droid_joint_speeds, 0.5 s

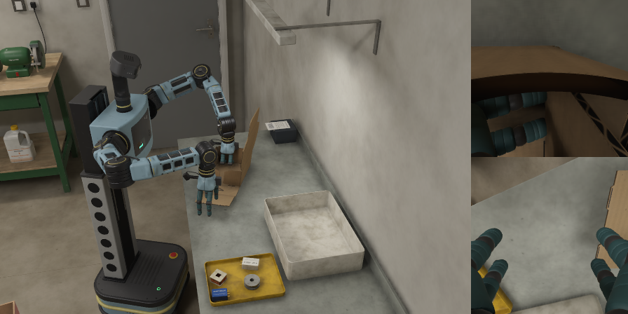R joints 118 58 -111 96 -78 93 125, 489 -310 125, -1 -5 -100, -1 100 -5, 93, tips 19 -55 132, 19 54 131, -19 54 131, -19 -55 131. L joints 114 34 -127 103 -75 66 149, 465 155 2, 0 4 -100, 1 100 4, 4, tips 19 12 106, 19 -8 105, -19 -8 104, -19 11 106. Torso joints 635. Base. Camera 903 -1667 1222, -18 83 -53, 98 20 -2

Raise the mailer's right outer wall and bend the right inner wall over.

[-0.01, 0.01, 0.00, 0.01, -0.01, -0.01, 0.01, 0.17, 0.000, 0.000, 0.000, 0.000, 0.000, 0.000, 0.000, 0.000, 0.000, 0.000, 0.000, 0.000, -0.06, 0.27, 0.06, 0.06, 0.07, -0.17, -0.21, 1.00, 0.000, 0.000, 0.000, 0.000, 0.000, 0.000, 0.000, 0.000, 0.000, 0.000, 0.000, 0.000, 0.000, 0.000, 0.000, 0.000]
